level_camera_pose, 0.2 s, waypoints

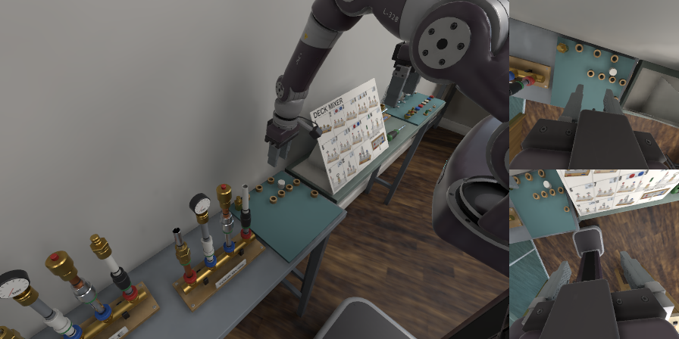R 374 294 638, 0 100 0, 72 0 69, 94. L 73 489 622, -8 100 6, 65 1 76, 40. Base. Camera 677, 1 65 76, 100 -1 0
R593573409500600500572500569094 L518622406492600506565501576040 B500500500

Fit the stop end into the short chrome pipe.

R593574409 L522632414495600504569501573040
